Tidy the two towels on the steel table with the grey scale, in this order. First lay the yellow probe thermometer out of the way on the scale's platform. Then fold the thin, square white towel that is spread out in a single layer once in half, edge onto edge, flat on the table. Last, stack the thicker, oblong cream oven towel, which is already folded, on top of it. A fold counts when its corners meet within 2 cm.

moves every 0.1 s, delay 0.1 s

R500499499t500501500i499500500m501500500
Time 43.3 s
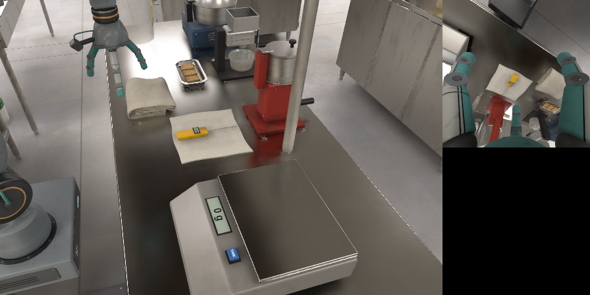C541 R436617461500600500472500596142t500418647i571541647m429541647e387552400

R504504503t500512500i490494500m510494500
R510511508
R518521515t500510499i491495499m509495499
R525529521t500507499i491495499m509495499
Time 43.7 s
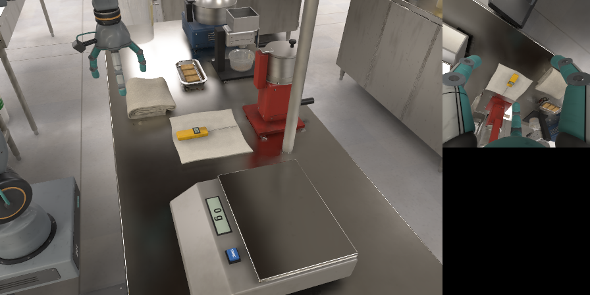C541 R437619462500600500471500596128t500428647i562536647m438536647e388552401

R531536527t500506500i490495500m510495500
R536542531t500505500i490494500m510494500
R539545534t500506500i490494500m510494500
R540547535t500507500i496497500m504497500
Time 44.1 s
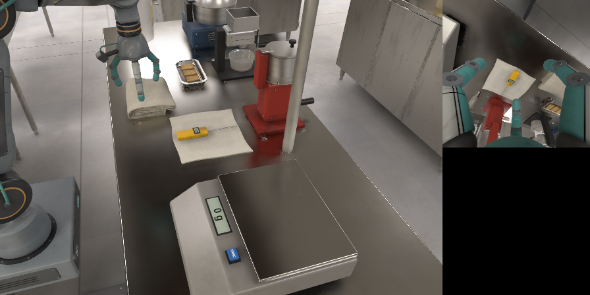C541 R448631471500600499471501596103t500437647i550529647m450529647e396555410

R541548535t500508500i496498500m504498500
R541549535t500509500
R540549535t500501501i493496500m507496500
R539550534501501499500t500509500i481489497m519489497
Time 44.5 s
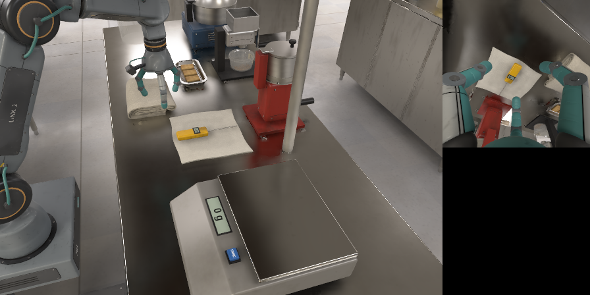C541 R461647483499600499471501596088t500447647i545526647m455526647e409563424

R537552533t500502500i501500500m499500500
R534555530i506503500m494503500
R529555526
R523553520
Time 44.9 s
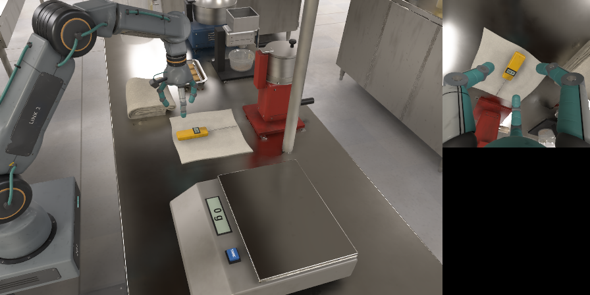C541 R472664493500600499472501596082t500450647i542524646m458524646e421576436

R516546514
R510539509
R505527505
hold
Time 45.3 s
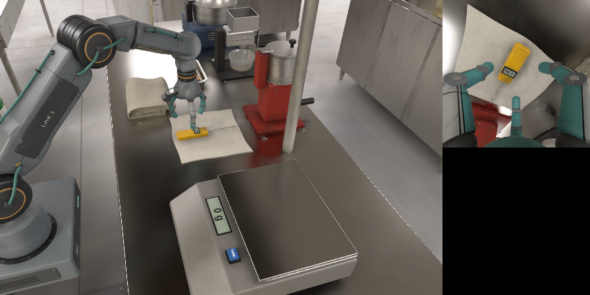C541 R478679498500600499472500596085t500449647i544525646m456525646e428586444

R501505500
R500501499
hold
hold
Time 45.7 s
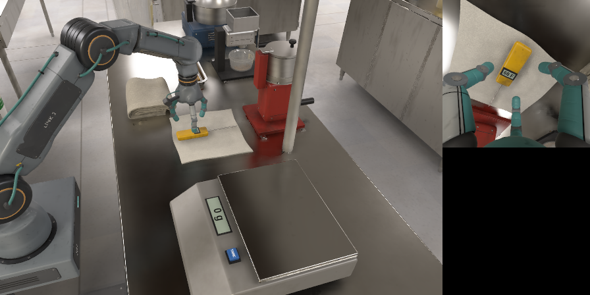C541 R478681499500600500472500596085t500449647i544525646m456525646e429588445

hold
hold
hold
R500497498
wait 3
R499500498t500501500i499499501m501499501
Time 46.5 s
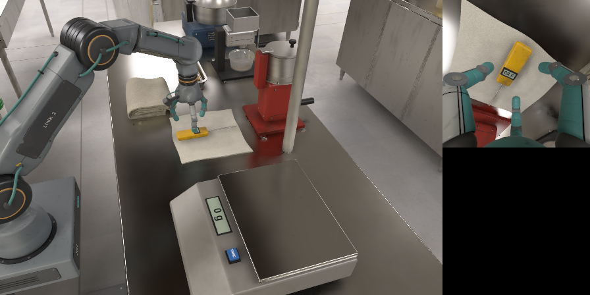C541 R478681499500600500472500596085t500449647i544525646m456525646e429588445

R500506498t500503499i496498500m504498500
R500514498t500509499i488494499m512494499
R501521498t500504500i496498500m504498500
R501525498t500499500i502501500m498501500
R501523498
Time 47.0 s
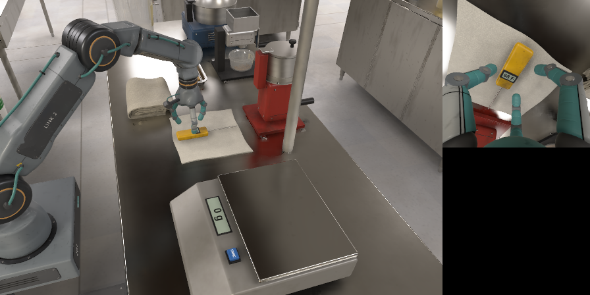C541 R478685498500600500472500596070t500455646i536521646m464521646e430589445

R500520498t500498500
R500512499
hold
hold
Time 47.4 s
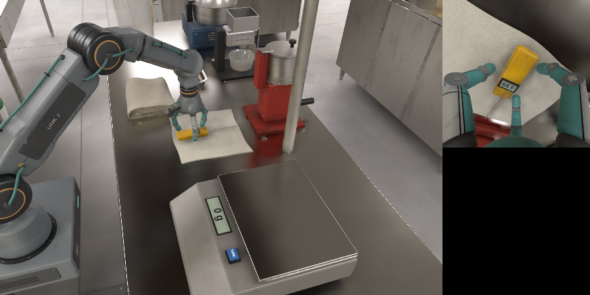C541 R479692498500600500472500596079t500452646i541524646m459524646e431592447

hold
hold
Rt500512500i490494500m510494500
hold
Rt500512500i490494500m510494500
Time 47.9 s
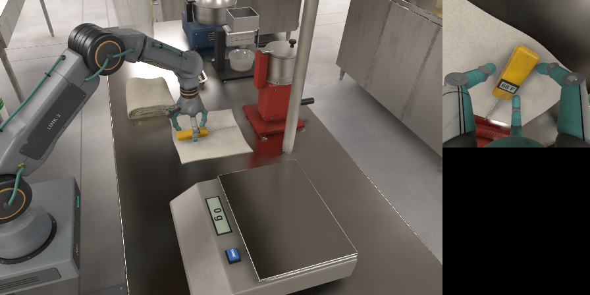C541 R479692498500600500472500596074t500455646i539523646m461523646e431592447

Rt500511500i490494500m510494500
Rt500505500i493496500m510494500
Rt500498500i502501500m510493500
Rt500505499i498497499m501497499
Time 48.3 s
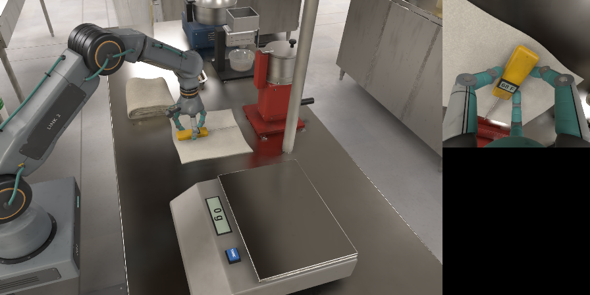C541 R479692498500600500472500596052t500465647i529518647m472518647e431592447

Rt500510497i494494497m502496497
Rt500515496i488492496m506494496
Rt500513496m507493496
Ri493492497m506492497
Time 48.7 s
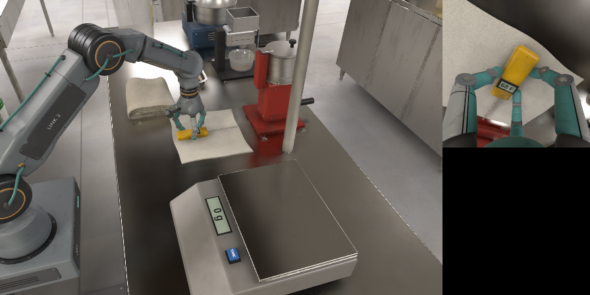C541 R479692498500600500472500596049t500465647i527517646m474517646e431592447

Rt500511497i496492498
Ri497491498m505491498
hold
hold
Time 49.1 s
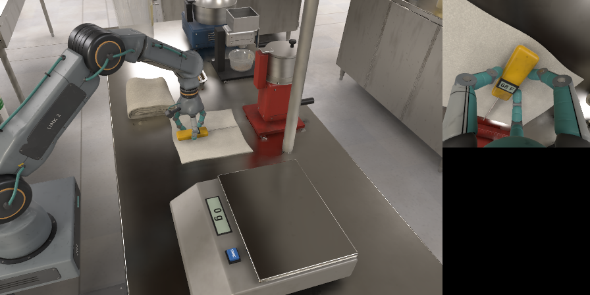C541 R479692498500600500472500596046t500466647i524517645m475516646e431592447

R500488499i497491498m504491497
R500476498
R501461495i493494497m507494497
R504451490
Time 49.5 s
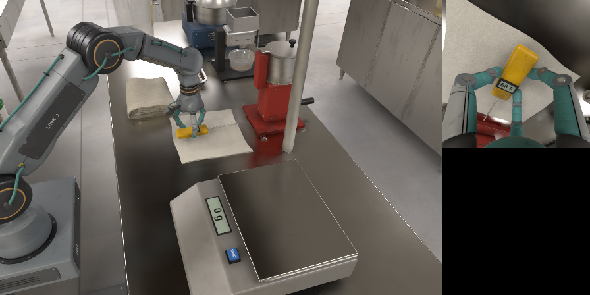C541 R479688498500600500472500596046t500465647i525516645m476516645e431591446

R510448477500501500500
R517450464500503500500
R523459450500508500500
R527467442500513500500
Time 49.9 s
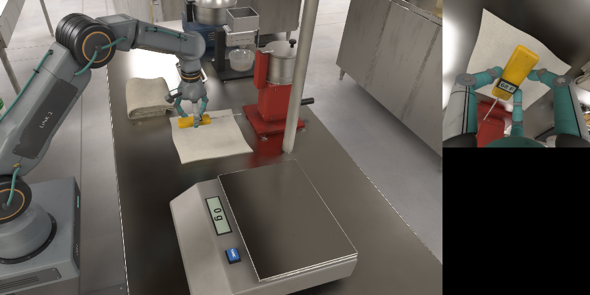C541 R482673491500600500474500597044t500465647i523517645m477517645e429584440

R530473437500518500500
R530475436500521501500
R530476435500523500500
R530476435499524500500
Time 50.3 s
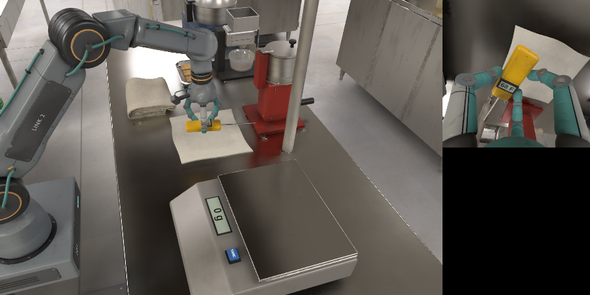C541 R492664472500600501493499600044t500465647i522517645m478517645e431577428

R531478435499525500500
R532480436499525500500
R534484436500525500500
R535488436500524500500
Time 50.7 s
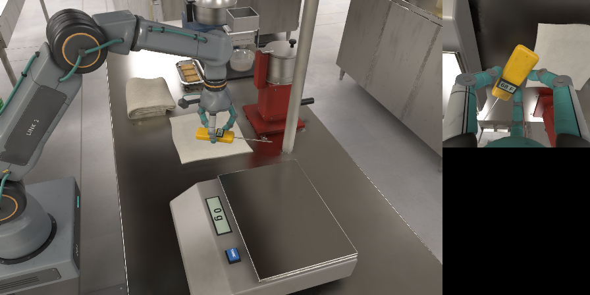C541 R501658454500600500517500598044t500465647i522517645m478517645e434574418

R537492436500522500500
R538495436499520500500
R539497436499514500500
R539498437500509500500
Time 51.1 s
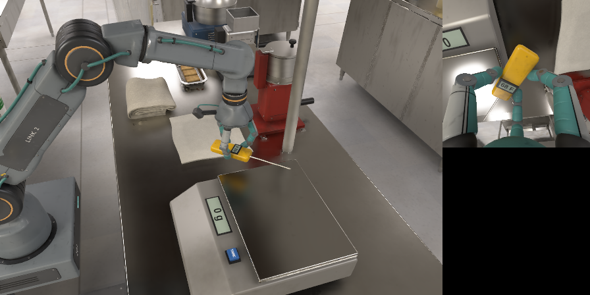C541 R514655431500600500544500590044t500465647i522517645m478517645e440576409

R538501439
R535505444
R527515456
R518524470499500499500
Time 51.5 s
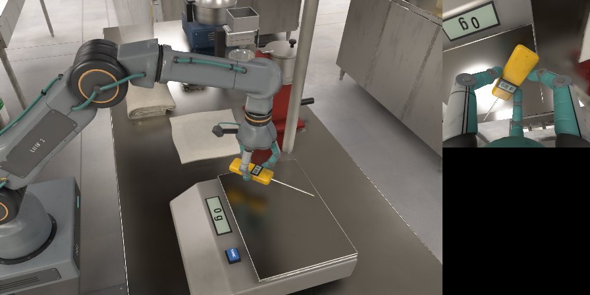C541 R526656412499600501548500588044t500465647i522517645m478517645e448582400

R510527483i496492498m505492498
R504523492
R501515497
Ri495494498m505494498
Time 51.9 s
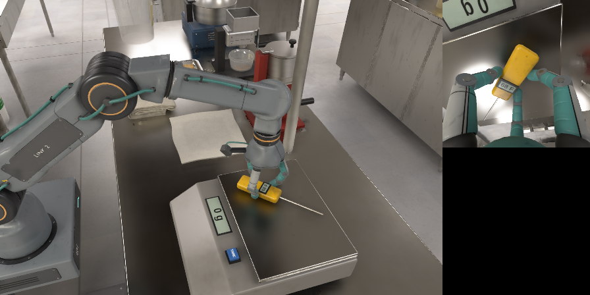C541 R530664406500600500548500588044t500465647i523516645m478516645e453587397

hold
hold
hold
hold
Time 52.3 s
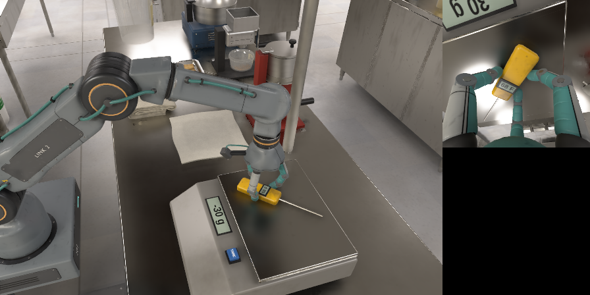C541 R530665406500600500548500588044t500465647i522517645m478517645e453587397

hold
R499499500
R499499501
hold
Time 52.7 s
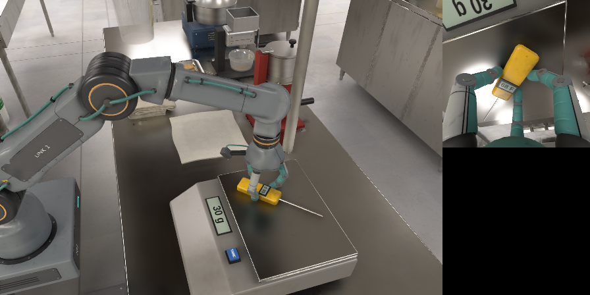C541 R530665406500600500548500588044t500465647i522517645m478517645e453587397

hold
hold
Ri495493498m504492498
hold
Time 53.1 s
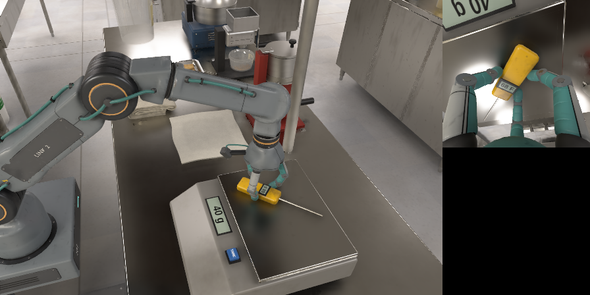C541 R530665407500600500548500588044t500465647i522517645m478517645e453587397

hold
Rt500507498i499496499m501496499
Rt500486502i518507504m482507504
Rt500457499i546523501m454523501
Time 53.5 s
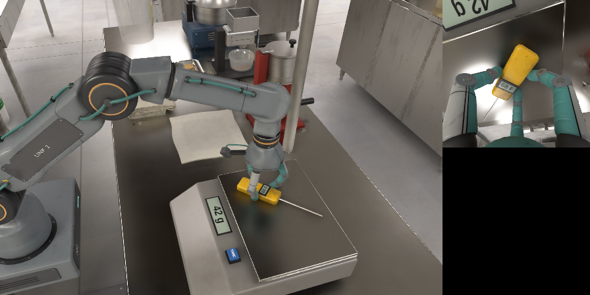C541 R530665407500600500548500588045t500465647i523517645m477517645e453587397

Rt500437487i565535487m435535487
Rt500447482i548527485m445531479
Rt500469483i529516484
Rt500486490i515508488m487507489
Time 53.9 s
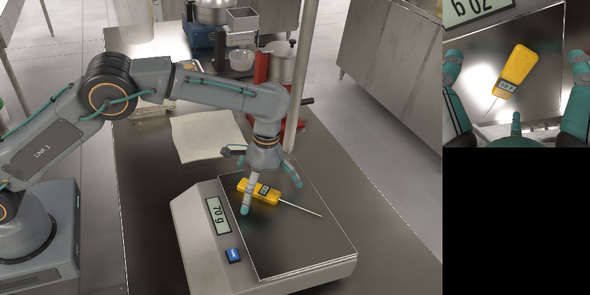C541 R530666407500600500548500588142t500401635i584549638m412551635e453587397

hold
hold
Rt500498497
R499494499
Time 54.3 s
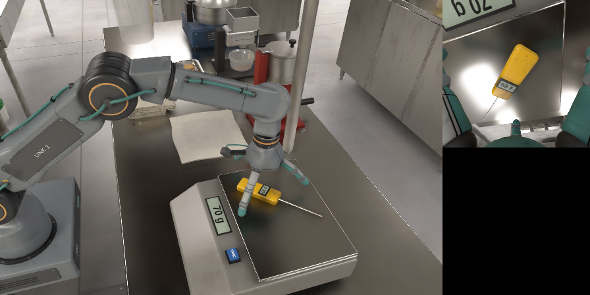C541 R530665407500600500548500588142t500391628i594555629m405555629e453587397

R499484499t500500499
R497474504
R492468515
R485472529
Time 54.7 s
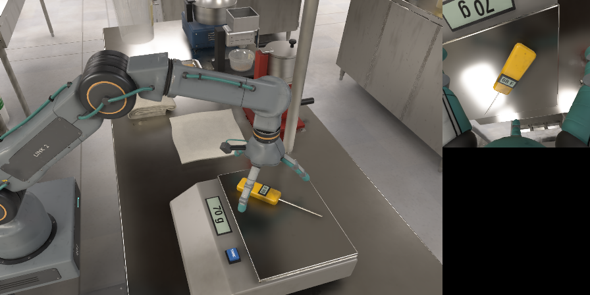C541 R530661407500600500548500588142t500392627i594555629m405555629e452586397

R478484545500499500500
R473496556500498500500
R470504562500497500500
R469507564500495500500
